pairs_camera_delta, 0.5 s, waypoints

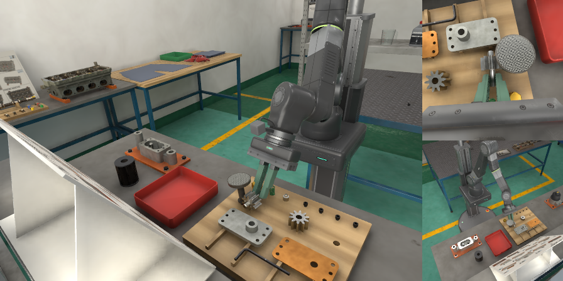R 118 122 650, -30 95 11, -69 -29 66, 11. Base. Camera 465, -7 -88 -46

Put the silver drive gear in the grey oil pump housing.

position x=+30 y=-27 z=-27 rotation rx=+0.3 ry=-0.2 rz=+0.3 grip=-5 | base forward=+0 left=+0 turn_left=+0.0
